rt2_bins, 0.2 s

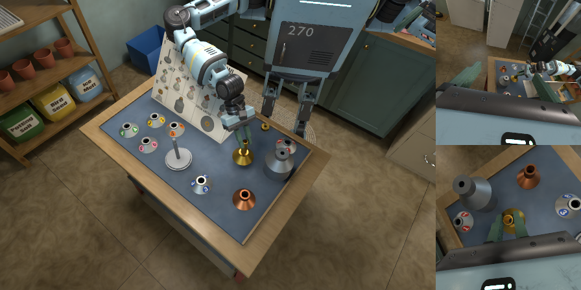R 527 -194 134, 42 37 -83, 65 -76 -1, 22. L 422 184 521, 64 -66 -39, -67 -73 13, 110. Base. Camera 1064 -186 903, -55 -11 -83, -19 98 0

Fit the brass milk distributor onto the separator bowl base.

0 133 111 148 128 128 104 254 128 128 128 128 128 128 0 128 128 128
